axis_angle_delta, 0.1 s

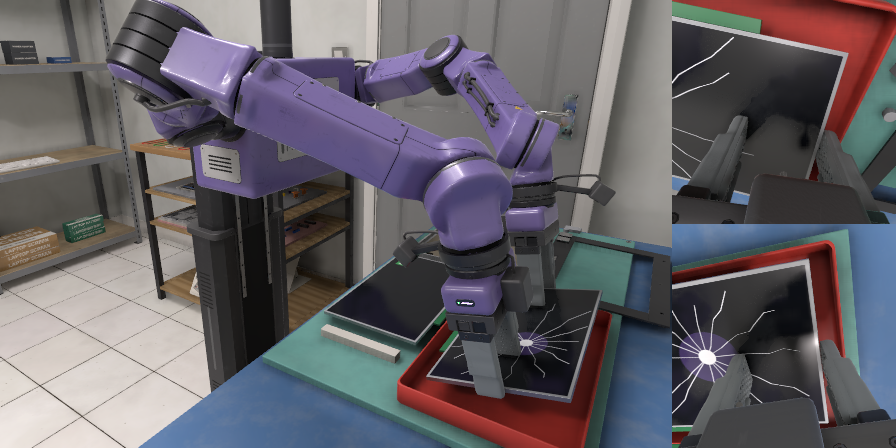R 625 -291 76, 23 14 -96, 7 -99 -13, 61. L 617 -87 76, 24 -12 -96, -1 99 -12, 61. Base. Camera 738 -746 400, -55 76 -35, 81 59 -1

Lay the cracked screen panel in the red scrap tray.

right position: -0.1 0.5 -1.9; rotation: 0.65 -0.14 0.75 0.7; gripper: 6.0
left position: -0.2 -0.3 -2.0; rotation: -0.94 -0.35 -0.02 0.6; gripper: 6.0
